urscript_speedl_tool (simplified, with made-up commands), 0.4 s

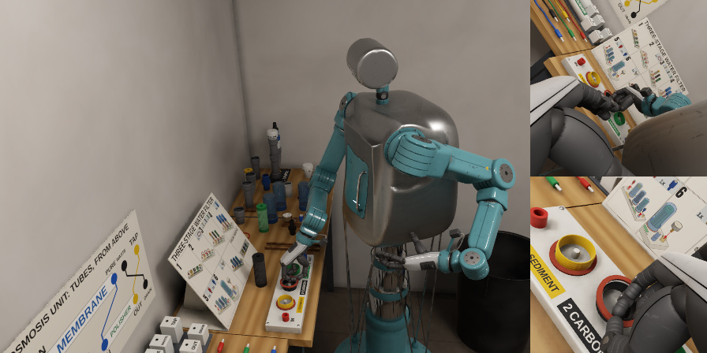R 18 976 1232, 13 97 -18, -98 10 -15, 0, tips 18 36 107, 19 52 108, 7 45 64. L 325 799 1146, -39 -3 92, 87 -34 35, 96, tips 15 12 123, 21 -106 124, 4 -106 125. Base. Camera 1017, -4 42 91, 100 9 0

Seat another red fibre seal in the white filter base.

right: speedl(in_tool([0.002, -0.001, -0.011, 0.00, -0.02, 0.00]), a=5)
right: rq_move(240)
right: set_thumb([0.002, -0.019, 0.000])
right: set_index([-0.003, 0.027, 0.000])
right: set_middle([0.000, -0.001, 0.008])
left: speedl(in_tool([0.000, 0.000, 0.000, 0.00, 0.00, 0.00]), a=5)
left: rq_move(0)
left: set_thumb([0.000, 0.000, 0.000])
left: set_index([0.000, 0.000, 0.000])
left: set_middle([0.000, 0.000, 0.000])
set_base([0.000, 0.000, 0.000])
